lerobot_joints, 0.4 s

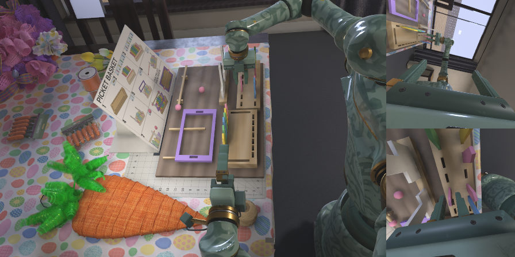R joints 93 73 -79 110 -129 110 -89, 481 -382 83, -1 0 -100, -100 0 1, 24. L joints 93 71 -76 110 -22 60 -11, 484 159 304, 0 -100 0, 1 0 100, 110. Torso joints 195. Base. Camera 390 654 1011, 20 -64 -74, -98 -11 -16
{"right_j1.pos": 92.9, "right_j2.pos": 72.6, "right_j3.pos": -79.1, "right_j4.pos": 109.6, "right_j5.pos": -129.2, "right_j6.pos": 110.3, "right_j7.pos": -89.2, "right_grip.pos": 22, "left_j1.pos": 92.8, "left_j2.pos": 70.6, "left_j3.pos": -76.3, "left_j4.pos": 110.3, "left_j5.pos": -22.0, "left_j6.pos": 59.8, "left_j7.pos": -11.0, "left_grip.pos": 100, "t1.pos": 194.8, "forward.pos": 0.0, "left.pos": 0.0, "turn_left.pos": 0.0}

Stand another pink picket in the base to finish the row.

{"right_j1.pos": 92.9, "right_j2.pos": 72.6, "right_j3.pos": -79.1, "right_j4.pos": 109.6, "right_j5.pos": -129.2, "right_j6.pos": 110.3, "right_j7.pos": -89.2, "right_grip.pos": 0, "left_j1.pos": 92.8, "left_j2.pos": 70.6, "left_j3.pos": -76.3, "left_j4.pos": 110.3, "left_j5.pos": -22.0, "left_j6.pos": 59.8, "left_j7.pos": -11.0, "left_grip.pos": 100, "t1.pos": 194.8, "forward.pos": 0.0, "left.pos": 0.0, "turn_left.pos": 0.0}
